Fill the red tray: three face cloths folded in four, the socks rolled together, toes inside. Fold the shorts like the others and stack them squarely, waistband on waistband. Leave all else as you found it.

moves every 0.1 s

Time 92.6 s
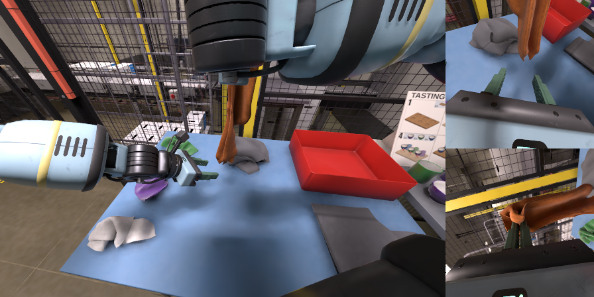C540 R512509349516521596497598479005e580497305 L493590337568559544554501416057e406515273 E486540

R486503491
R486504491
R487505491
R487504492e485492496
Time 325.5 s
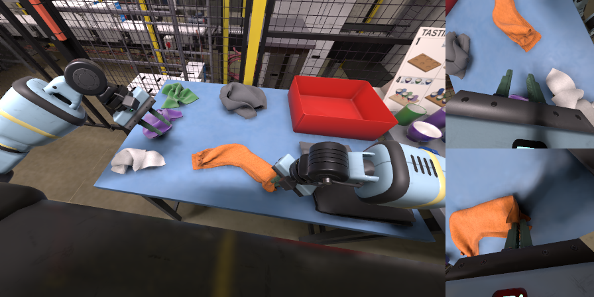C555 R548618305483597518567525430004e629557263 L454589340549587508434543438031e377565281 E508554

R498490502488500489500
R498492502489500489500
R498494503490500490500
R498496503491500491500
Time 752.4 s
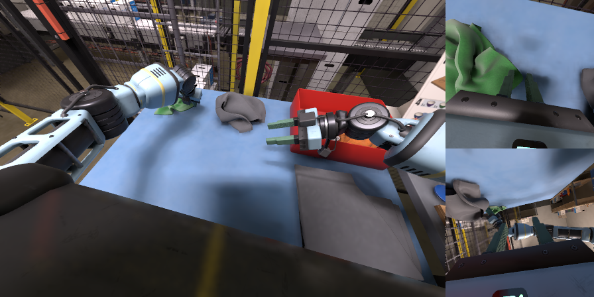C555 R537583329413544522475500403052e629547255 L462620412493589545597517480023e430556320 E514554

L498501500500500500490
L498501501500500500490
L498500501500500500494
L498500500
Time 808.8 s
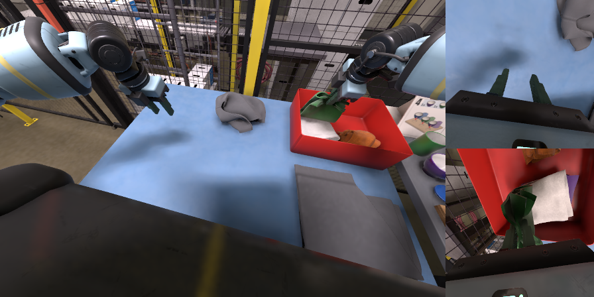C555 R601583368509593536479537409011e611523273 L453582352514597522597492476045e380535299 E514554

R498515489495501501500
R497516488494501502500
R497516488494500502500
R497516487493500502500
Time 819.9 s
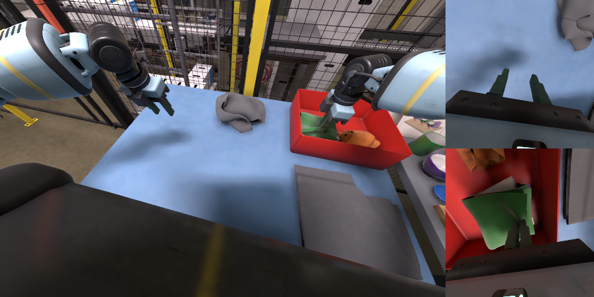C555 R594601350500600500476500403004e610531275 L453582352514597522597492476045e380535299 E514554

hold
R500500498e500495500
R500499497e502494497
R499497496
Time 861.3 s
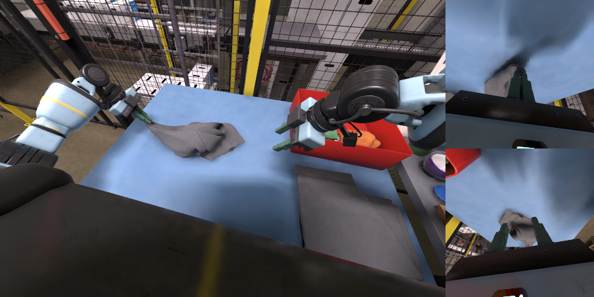C555 R542584324463588529471518406048e622520262 L425610368550587496522491597003e387573295 E514554

R487506506501513510500
R487506506500513510500
R487506505500513509503
R487507505501513509500
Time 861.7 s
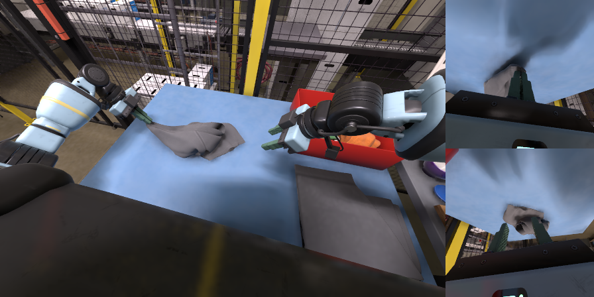C555 R537587326457582537450513414051e622524263 L425610368550587497522491597003e387572295 E514554

R486506506501513510500e497508505
R486506506501513510500e496509506
R487506506501513510500
R487506506501513510500
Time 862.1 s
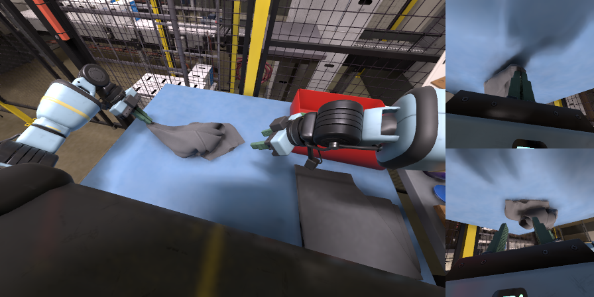C555 R531590329454575547433505426051e621529266 L425610369550587497522491597003e387573295 E514554

R487507507502512509500
R482510511504508508500
R478515516506504507500
R477517518507503506500e485533512
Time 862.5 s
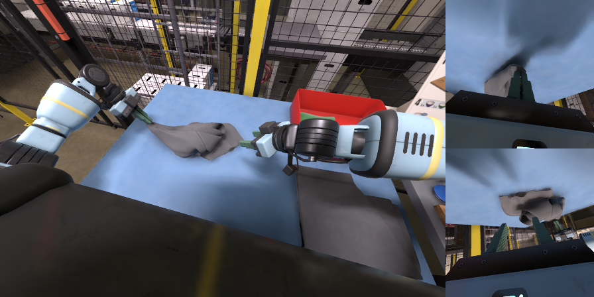C555 R523594334452566557424500435051e617541270 L425610369550587497522491597003e387573295 E514554

R476517518508502506500e484534510
R476516518508502507500e483536508
R476516517508502507500e482539505
R477517517508501506500e480541503
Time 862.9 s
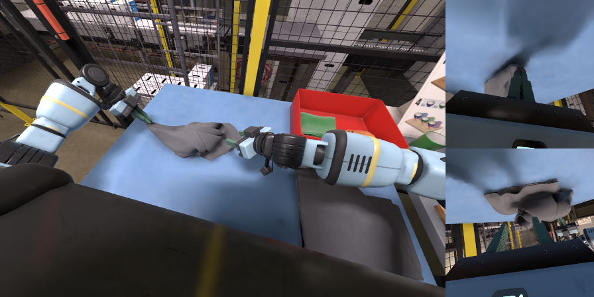C555 R512601341448555565422500438051e609556274 L425610368549587496522492597003e387573295 E514554

R478516517507501505500e480542499
R487510510505501503500e487529497
R496503503502501501500
hold
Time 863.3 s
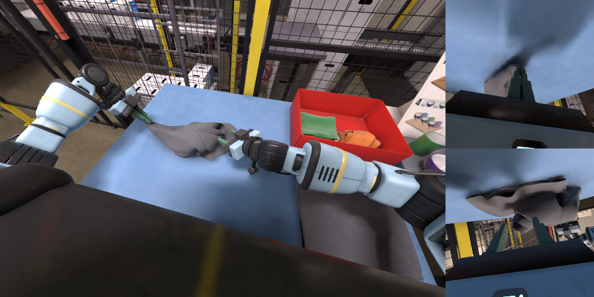C555 R506606346446547570421500438051e604568273 L425609369550587497522491597003e387572295 E514554

hold
R499500504496500505493e499503499
R496500508492499509486e498504500
R495499509491498510500
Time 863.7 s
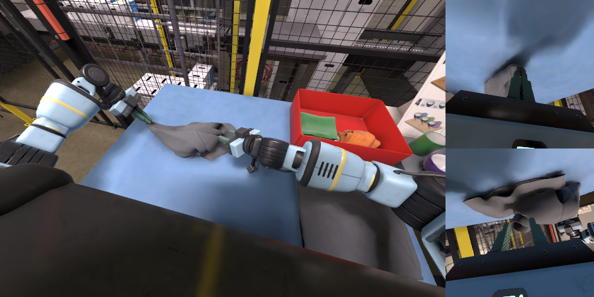C555 R505606348442548566422491438037e603569273 L425610368550587497522491597003e387573295 E514554

R494500508492499510500
R493501508495500506500
R492505508
R491506509
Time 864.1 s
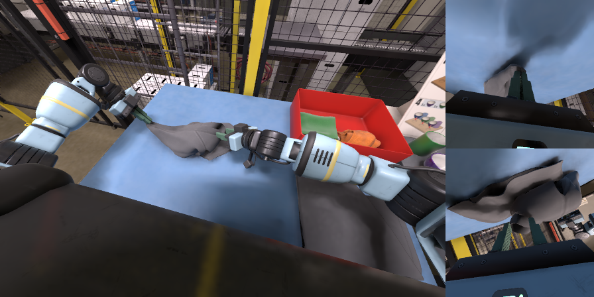C555 R502607351437547562424479439037e600568276 L425609368550587497522491597003e387572295 E514554

R492507508
R495504505
hold
hold
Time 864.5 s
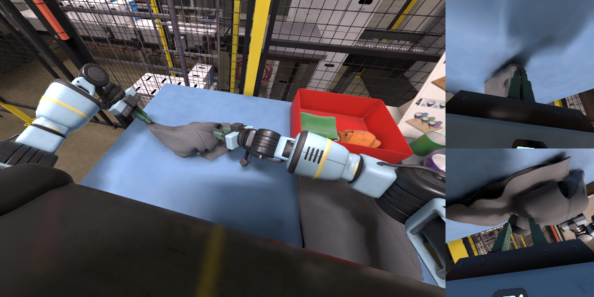C555 R500608353437547562424479439037e597568277 L425609368550587497522491597003e387572295 E514554

R500500500500500500490
hold
hold
hold
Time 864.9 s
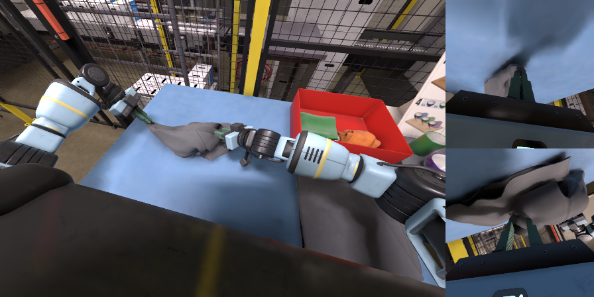C555 R500608353437547562424479439027e597568277 L425609368550587497522491597003e387572295 E514554

R500500500500500500490
hold
hold
hold
R500500500500500500491
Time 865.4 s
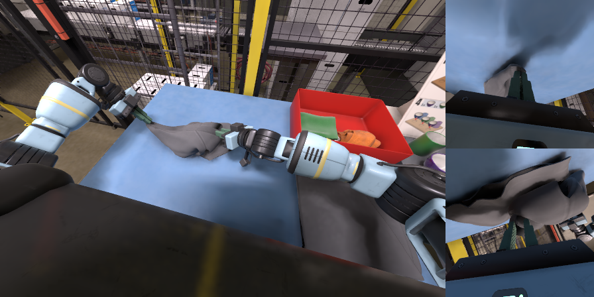C555 R500608353437547562424479439018e597568277 L425609368550587497522491597003e387572295 E514554

hold
R500500500500500500503
hold
R500500500500500500495
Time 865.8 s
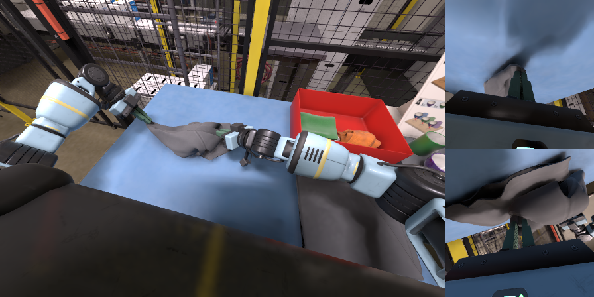C555 R500608353437547562424479439010e597568277 L425609368550587497522491597003e387572295 E514554

R500500500500500500495
hold
hold
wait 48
R507491498501497496500 L504489499501500499500
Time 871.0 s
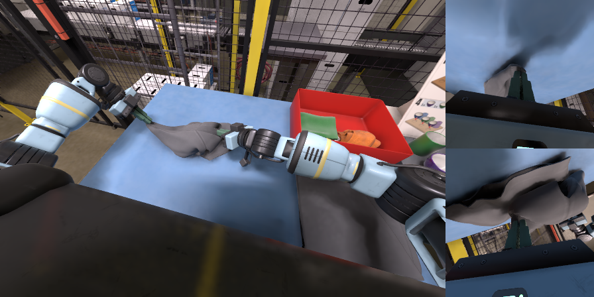C555 R500608353437548562424480438003e597568277 L425609368550587497522491597003e387572295 E514554

R514481495503494492500 L508477498501500498500
R516476494503492490500e515453506 L509472498501500498500
R516477493502492490500e513449505 L509473498500500498500
R516476494503493490500e510449503 L508474498500500497500
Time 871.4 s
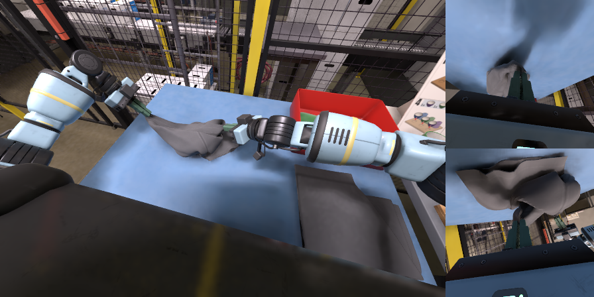C555 R507598351438554557429494430003e603551279 L429597367553585498521490597003e386570295 E514554

R516477494502493490500e508450500 L509474497501499497500
R513475495500494492500e503450499 L509473497501499498500
R512473496498496495500e500448497 L508473498501500498500
R511473496497497496500e498450495 L508474499502500498500
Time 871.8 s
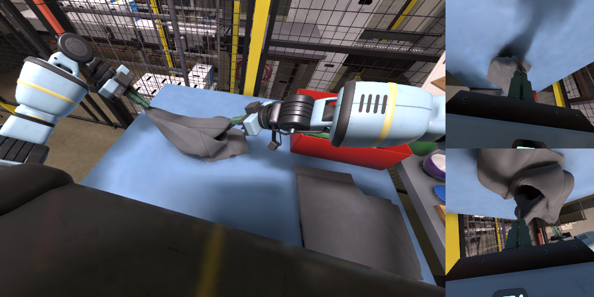C555 R513587349440560552435500424003e605530278 L433586367555583500520487597003e386568296 E514554

R511473497497497496500e497456493 L508474499502500498500e501497502
R511473497497497496500e500467491 L508473498502500498500e500492504
R511472496496497496500 L509473498502499498500
R512473495496496496500 L509473498502499498500
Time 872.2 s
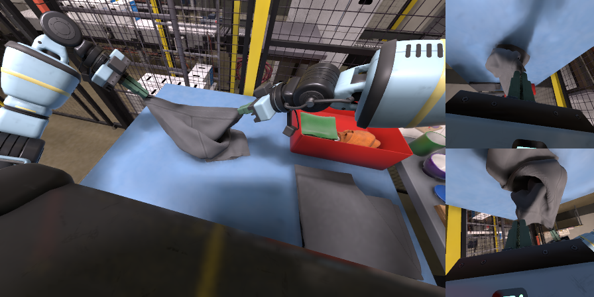C555 R518575347441566547438500421003e606515275 L437574366558582503518483597003e386565298 E514554

R511473496497496496500 L509474498501500498500
R511472497497497496500 L508474498501500498500
R511472496497497496500 L508473498502500498500
R511473496497497496500 L508473498502499498500e500489504
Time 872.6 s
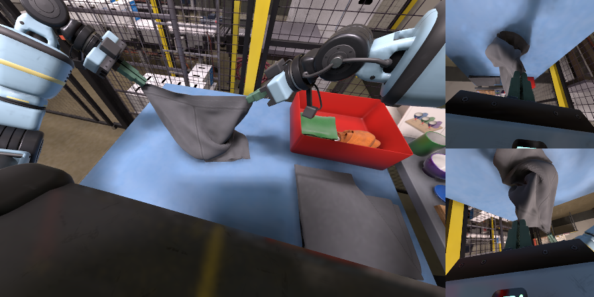C555 R523563346443572541442501418003e609513271 L440562365560580505518480596003e387561301 E514554

R510475497497497496500 L508475499502499498500e497485503
R506484498 L504485499e497489501
hold
hold
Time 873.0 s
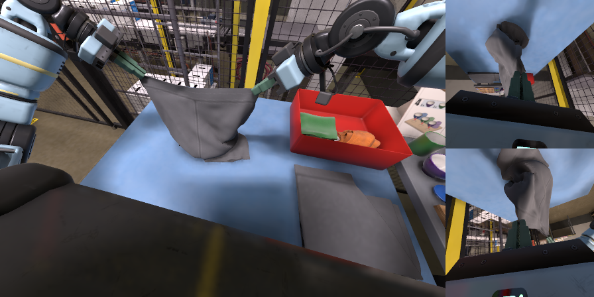C555 R525557345445574538444500417003e610511270 L442557365561579507517479596003e386557301 E514554

hold
hold
hold
hold
